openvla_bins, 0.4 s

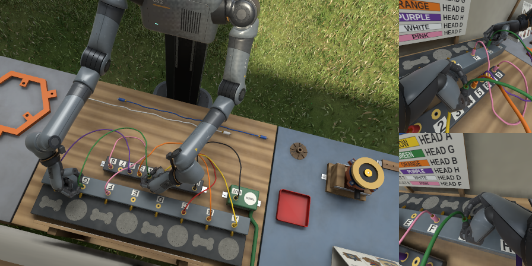R -447 198 1123, 60 36 71, -28 93 -23, 2, tips 17 33 107, 25 57 109, 6 45 63, -14 44 56. L -202 166 1179, -53 -22 82, 60 -78 19, 1, tips 15 -33 107, 25 -57 110, 6 -45 63, -14 -43 56. Base. Camera 1236, 9 -37 -92

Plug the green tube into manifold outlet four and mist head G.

129 129 130 126 134 125 0 128 127 128 128 129 128 128 128 128 128 127 129 128 128 129 130 127 128 0 129 129 129 128 127 128 128 128 128 128 128 128 128 128 128
